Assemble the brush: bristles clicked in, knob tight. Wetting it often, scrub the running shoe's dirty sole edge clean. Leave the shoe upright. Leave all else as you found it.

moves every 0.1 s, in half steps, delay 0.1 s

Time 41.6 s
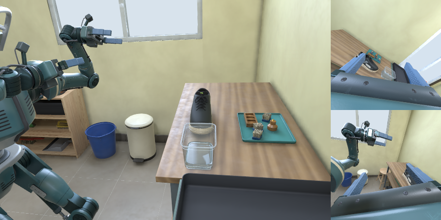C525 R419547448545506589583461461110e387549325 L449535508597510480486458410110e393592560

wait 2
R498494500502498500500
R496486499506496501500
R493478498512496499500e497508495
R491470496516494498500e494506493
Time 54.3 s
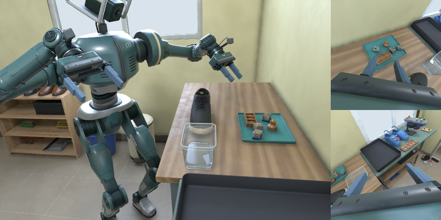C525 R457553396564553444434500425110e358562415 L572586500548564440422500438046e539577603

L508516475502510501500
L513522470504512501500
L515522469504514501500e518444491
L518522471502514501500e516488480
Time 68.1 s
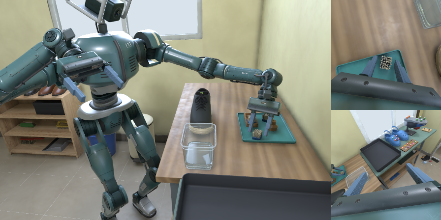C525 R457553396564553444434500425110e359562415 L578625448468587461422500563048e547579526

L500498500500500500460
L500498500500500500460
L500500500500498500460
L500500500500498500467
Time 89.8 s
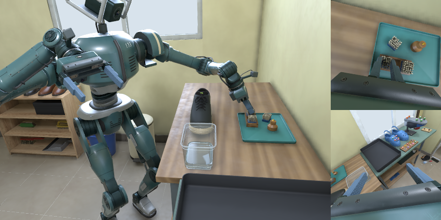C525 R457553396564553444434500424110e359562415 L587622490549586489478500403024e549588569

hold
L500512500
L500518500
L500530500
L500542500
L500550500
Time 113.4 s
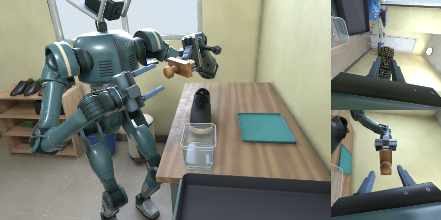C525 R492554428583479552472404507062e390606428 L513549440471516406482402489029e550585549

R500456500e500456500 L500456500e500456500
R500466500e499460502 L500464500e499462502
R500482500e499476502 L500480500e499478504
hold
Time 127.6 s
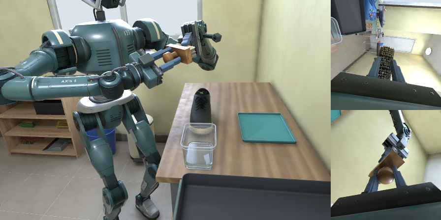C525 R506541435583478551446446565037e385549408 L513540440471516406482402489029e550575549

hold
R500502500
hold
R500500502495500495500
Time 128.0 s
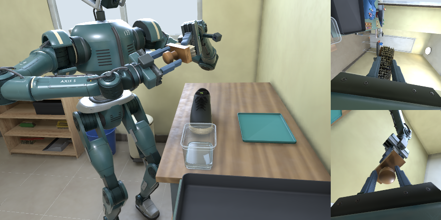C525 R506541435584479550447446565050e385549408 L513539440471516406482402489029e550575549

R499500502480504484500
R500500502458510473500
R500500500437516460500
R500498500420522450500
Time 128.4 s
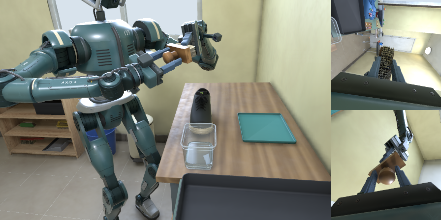C525 R506541435583478551445470578050e385553408 L513539440471516406482402489029e550575549

R500500500414524445500
R500500502414522445500
R500500500414522445500
R500500500414522445500
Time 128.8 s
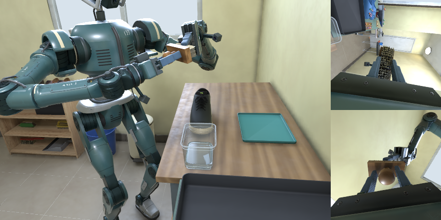C525 R506541435583478551461543582050e385560409 L513539440471516406482402489029e550575549

R500500500414522445500
R500500500414522445500e504526507
R500500500412522445500
R500500502414522445500
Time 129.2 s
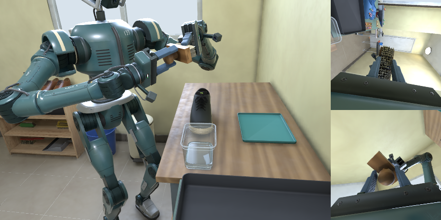C525 R506541435583479551500592538050e386566411 L513539440471516406482402489029e550575549

R500500502414522445500
R500500500414522445500
R500498500414522443500
R500500500414522445500
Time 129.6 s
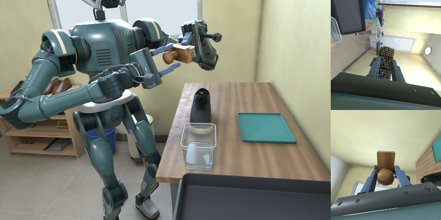C525 R506541435583479551539588473050e389574414 L513539440471516406482402489029e550575549

R500500500414524445500
R500498500414522445500
R500500502414522445500
R500500500414522445500
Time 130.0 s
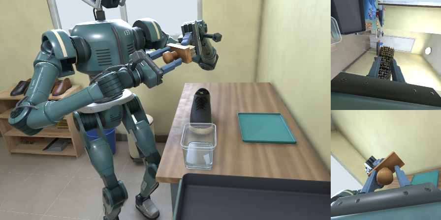C525 R506541435583479551555532423050e391581417 L513539440471516406482402489029e550575549

R500500500414522445500e514528517
R500498500414522445500
R500500500414522445500
R500500502414522445500
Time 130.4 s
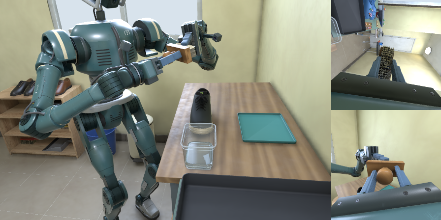C525 R506541435584479551542467416050e394586420 L513539440471516406482402489029e550575549

R500500500412522443500
R500498500412522443500
R500500500414522445500
R500500500414522445500
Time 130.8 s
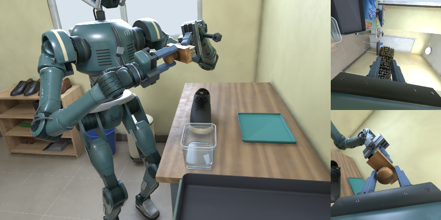C525 R506541435583478551500408461050e400593426 L513539440471516406482402489029e550575549

R500498500414522445500
R500500500427520454500
R500500500461512475500
R500500502488502493500
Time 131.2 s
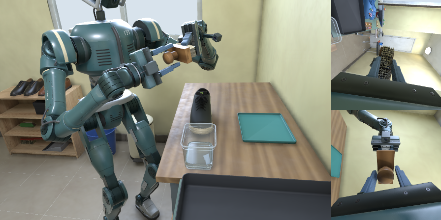C525 R506541435584478550465408518050e403596430 L513539440471516406482402489029e550575549

R500500500
hold
R500500500502500500460
R500500500500500500460
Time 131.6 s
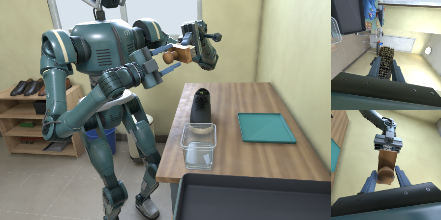C525 R506541435583479551464409520050e403596430 L513539440471516406482402489029e550575549

R500500500500500500460
R500500500500500500462
hold
hold
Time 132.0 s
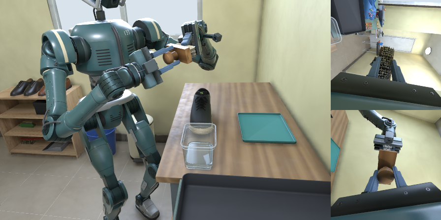C525 R506541435583478551464409520037e403596430 L513539440471516406482402489029e550575549

R500500500507498504500
R500500500522496513500e489492490
R500500500539490525500
R500500500561484540500
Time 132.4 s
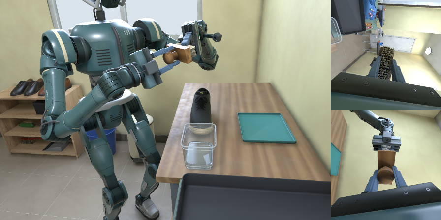C525 R506541435583478551473404504037e401595428 L513539440471516406482402489029e550575549

R500500500581480552500
R500500500586478555500
R500500500586476555500
R500500500586476555500
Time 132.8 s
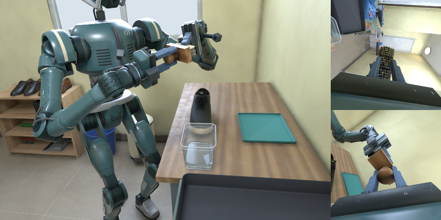C525 R506541435583478551512418444037e398591424 L513539440471515406483402490029e550575549

R498500500586478557500
R498500500586476557500
R498500500586476555500
R500500500586476555500
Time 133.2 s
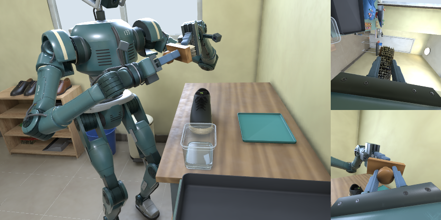C525 R506541435584478550543470415037e394587421 L513539440472515405483402490029e550575549

R498500500588476555500e482464478
R498500500586476555500
R498498499586474555500
R500498498588474555500
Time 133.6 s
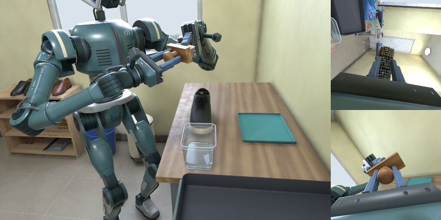C525 R506541435584479550553553434037e390578415 L513539440472515405482402489029e550575549

R500498498588476555500
R498498499586476555500
R498498499585476553500
R500498498588478555500
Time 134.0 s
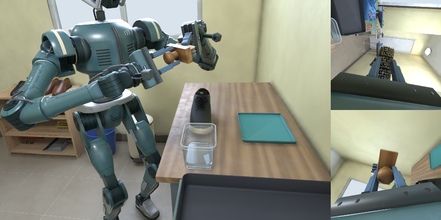C525 R506541436584479551529595492037e387571412 L513539440472516405482402489029e550575549

R499500496588478555500
R499500496587478553500
R501500496588478555500
R501500496588476555500
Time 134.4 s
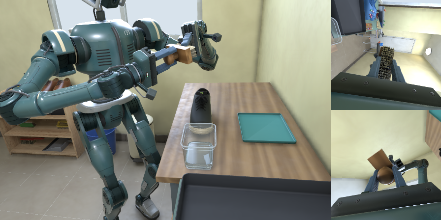C525 R506541435584479551488583555037e386564410 L513540440472516406482402489029e550575549

R500500498588478555500
R500502498586478555500
R500502498586478555500
R501502498586476555500
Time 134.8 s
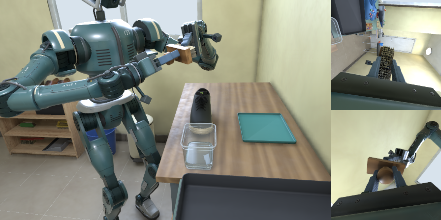C525 R506541435583478551454522586037e385557409 L513540440471516406482402488029e550575549

R500502498586476555500
R500502498586478555500
R498502499574480548500
R500502498539488525500
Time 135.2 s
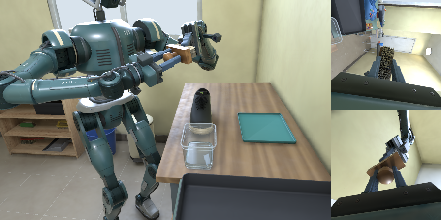C525 R506541435584478550446452569037e385551408 L513540440471516406482402489029e550575549

R500502500512496507500
hold
R498502500
R498502500498498500514
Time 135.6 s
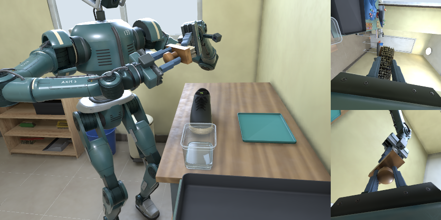C525 R506541435584478550447446565037e385551408 L513540440471516406482402489029e550575549

hold
R500500500
hold
R500500502495502495500
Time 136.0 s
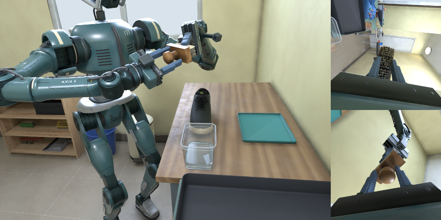C525 R506541435583479551446446565051e385550408 L513539440471516406482402489029e550575549

R499500502480506486500
R498500500459510475500e496508501
R500500500437516460500
R502500500419520448500
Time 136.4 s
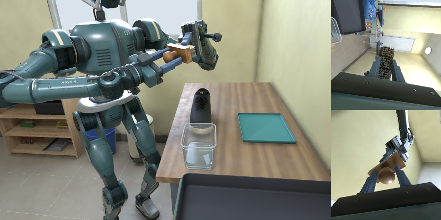C525 R506541435583478551445478581051e385553408 L513539440471516406482402489029e550575549

R500500500414522445500
R500498500414522445500
R500500502414522445500
R500500502414524445500
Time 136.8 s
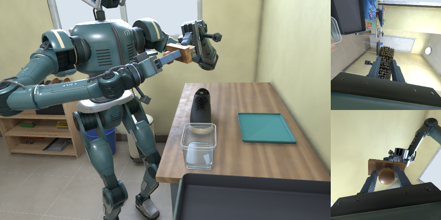C525 R506541435583479551465551578051e386560409 L513539440471516406482402489029e550575549

R500500500414522445500
R500500500414522445500
R500500500414522445500
R500500502414522445500e506528509
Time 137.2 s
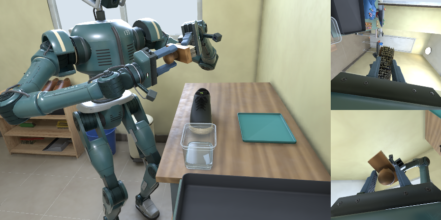C525 R506541435583479551506595531051e387567411 L513539440471516406482402489029e550575549

R500500500414522445500
R500500500414522445500
R500500500414522445500
R500498500414522445500
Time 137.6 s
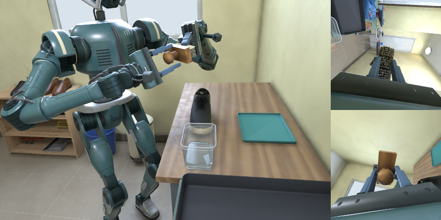C525 R506541435583479551539588473051e388572413 L513539440471516406482402489029e550575549

R500498500414522445500
R500500500414522443500
R500500502414522443500
R500500500414522445500
